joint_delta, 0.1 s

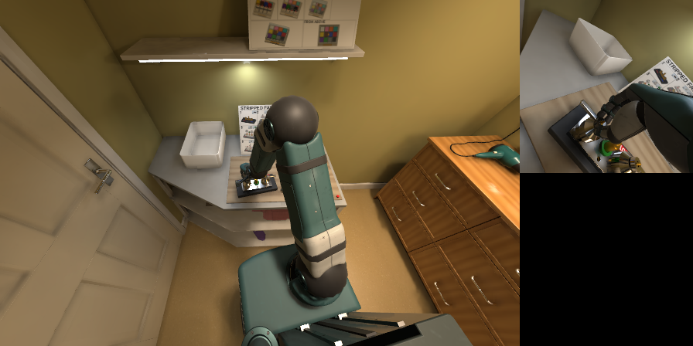R joints -11 33 126 -18 0, 545 114 103, 3 1 -100, 98 19 3, 13, tips 15 31 125, 24 60 126, 6 58 125. Torso joints 655. Base. Head -12 52. Camera 14 157 821, 61 -13 -78, -21 -98 0

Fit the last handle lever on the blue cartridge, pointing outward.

R500501500500500504t500497500i500503500m500503500
